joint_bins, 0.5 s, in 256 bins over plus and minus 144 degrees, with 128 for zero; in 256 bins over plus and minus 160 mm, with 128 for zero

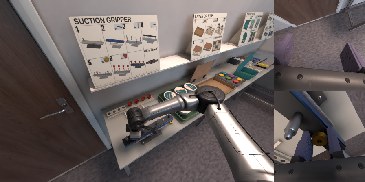R joints 91 36 -103 116 -95 78 -164, 446 -118 99, 1 0 -100, -90 43 0, 31. L joints 66 122 -40 137 -72 64 0, 294 457 370, 62 -4 -79, -34 -91 -22, 94. Torso joints 330. Base. Head -24 42. Camera 237 -34 637, 68 -30 -67, -41 -91 0

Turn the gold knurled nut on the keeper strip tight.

128 128 128 128 128 128 134 1 128 128 128 128 128 128 128 255 128 128 128 128 128 128
